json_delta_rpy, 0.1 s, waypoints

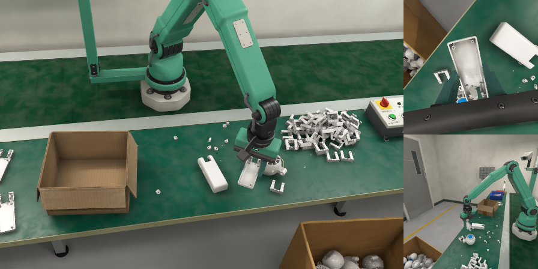R 424 178 83, 1 0 -100, -54 -84 -1, 42. Camera 1070 -160 952, -66 19 -73, 20 98 7

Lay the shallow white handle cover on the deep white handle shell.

{"arm": {"position": {"x": -47.8, "y": -29.8, "z": -9.1}, "rotation": {"roll": -0.1, "pitch": 0.3, "yaw": 34.3}, "grip": 0.29}}
